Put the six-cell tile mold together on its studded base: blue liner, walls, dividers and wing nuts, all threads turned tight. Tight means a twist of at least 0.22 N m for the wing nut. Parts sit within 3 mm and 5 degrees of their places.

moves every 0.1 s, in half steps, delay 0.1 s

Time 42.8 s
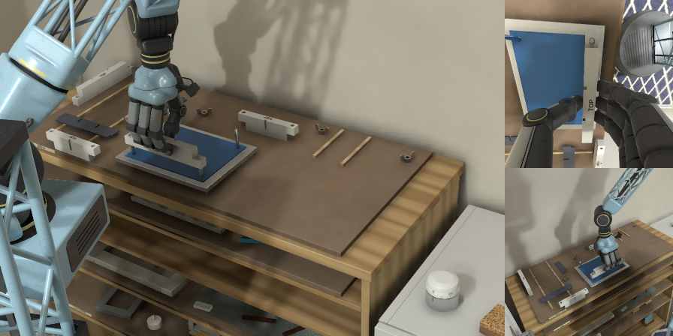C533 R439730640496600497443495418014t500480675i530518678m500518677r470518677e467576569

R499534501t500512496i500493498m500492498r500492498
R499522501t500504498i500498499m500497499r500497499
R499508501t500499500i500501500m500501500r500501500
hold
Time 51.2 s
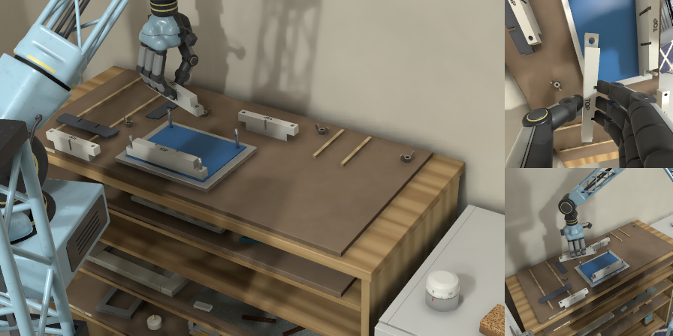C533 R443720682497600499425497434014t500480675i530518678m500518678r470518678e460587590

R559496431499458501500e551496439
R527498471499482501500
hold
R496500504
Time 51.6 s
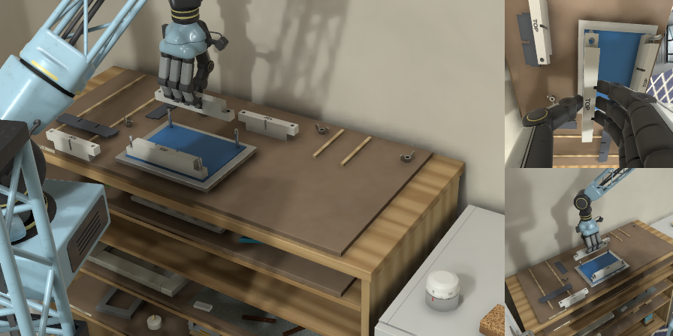C533 R454719671497600498443497418014t500480675i530518678m500518678r470518678e470585577

hold
hold
hold
hold
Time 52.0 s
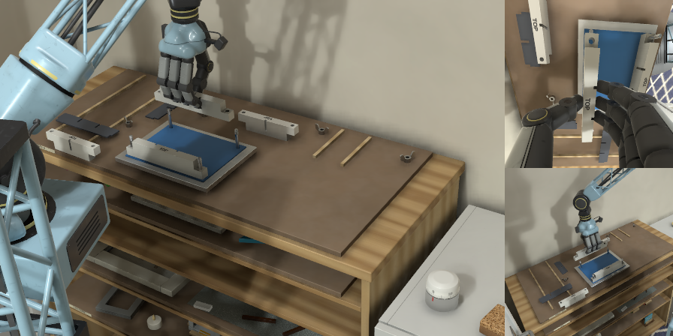C533 R453719671497600497443496418014t500480675i530518678m500518678r470518678e470585578

hold
R509506495499500501500
R518514490497500503500
R522516486497500503500
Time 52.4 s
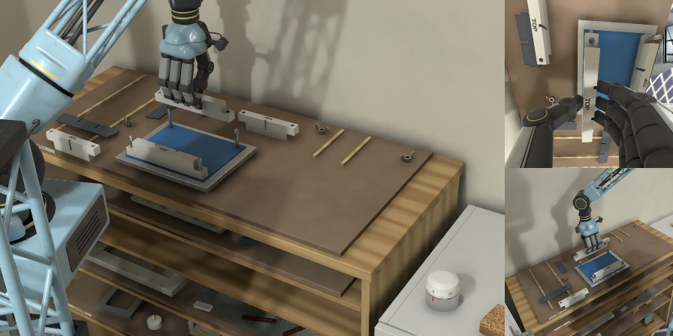C533 R454720670497600496443495418014t500480675i530518678m500518678r470518678e470586578

R521514487497500503500
R510514494
R503516497
R500520500
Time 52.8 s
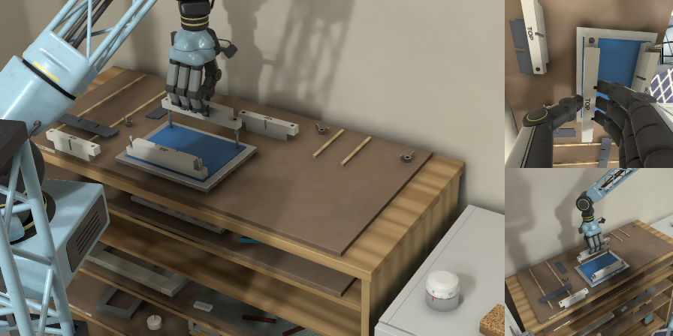C533 R458723668495600495443493418014t500480675i530518678m500518678r470518678e473589577

R500520500
R500522500t500517494m500490497r500489496
R500520500
hold
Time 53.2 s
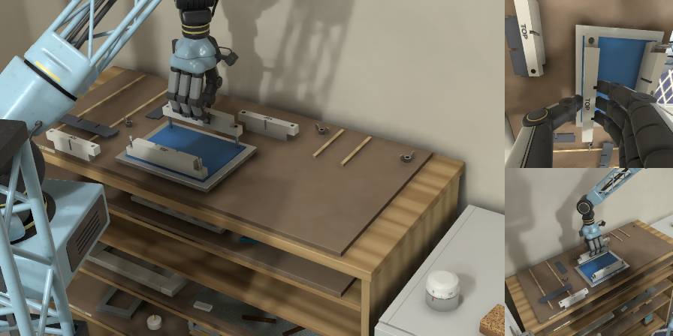C533 R458728668495600495443493418015t500480675i530518678m500518678r470518678e474591579

hold
hold
R500500500
hold
R499500501
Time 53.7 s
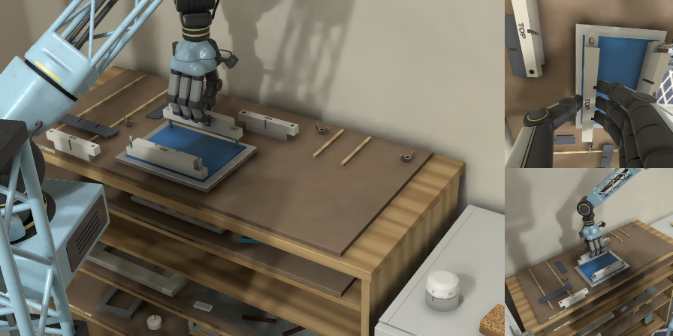C533 R458729668495600495443493418014t500480676i530518678m500518678r470518678e474592579

R499500501
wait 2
R499514501
R499530501
R499538501503500500500
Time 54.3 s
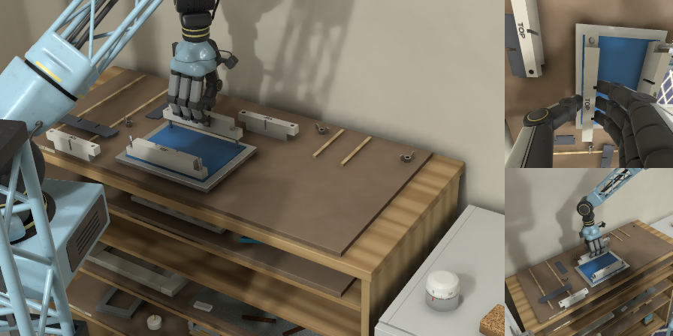C533 R458730668495600495443493418014t500480676i530518678m500518678r470518678e474592580

R499536499t500513495i500493498m500492497r500492497
R497522500t500504498i500497499m500497499r500497499
Rt500499500i500501500m500501500r500501500
hold
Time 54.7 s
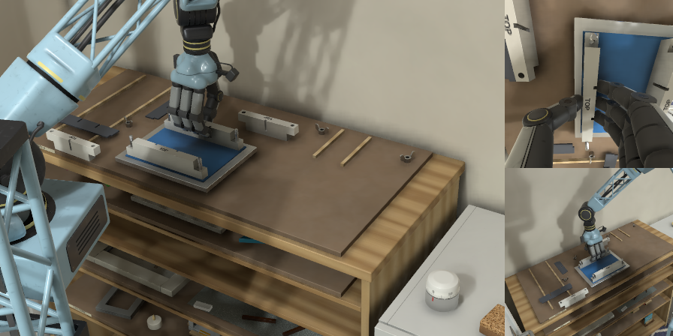C533 R458736668495600496443494418015t500480676i530518678m500518678r470518678e475595582

Rt500499500i500501500m500501500r500501500
Rt500499500m500501500r500501500
Rt500497500i500503500m500503500r500503500
Rt500494500i500505500m500505500r500505500
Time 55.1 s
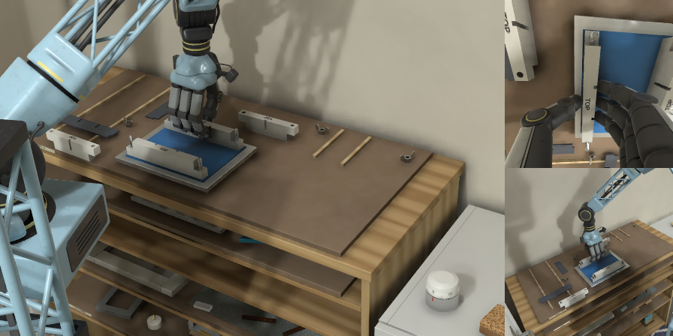C533 R457737668495600496443494418019t500478676i530520678m500520678r470520678e475595582

hold
R501500499t500497500
hold
hold
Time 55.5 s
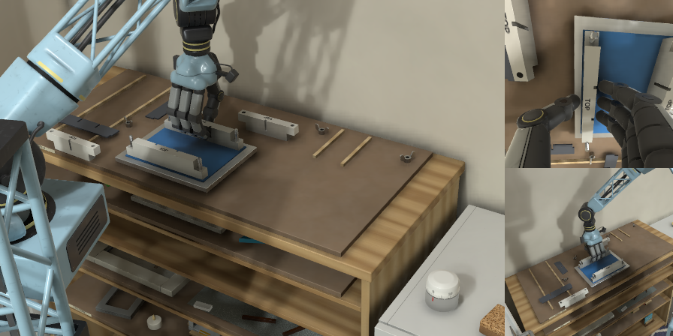C533 R457737668495600496443494418029t500473676i530524678m500525678r470525678e475595582

hold
hold
hold
R500498500
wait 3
R500468500
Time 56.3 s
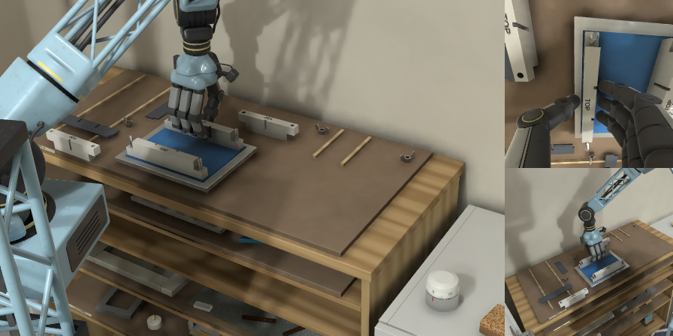C533 R457737668495600496443494418029t500473676i530525678m500525678r470525678e475595582

R504440502
R525432504
R553448509
R587472517499500499500
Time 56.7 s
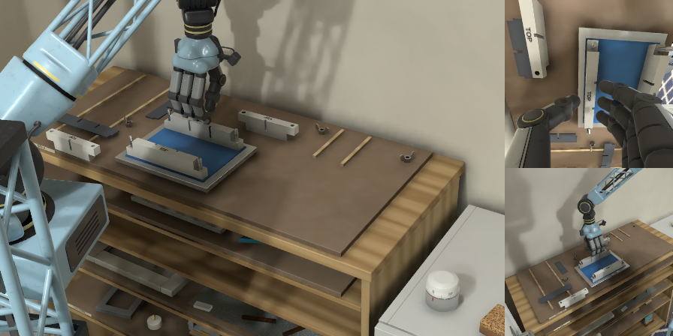C533 R461726669496600496443494418029t500473676i530525678m500525678r470525678e474590578

R608490519e535532488
R615500521
R612506521501500499500
R591520518
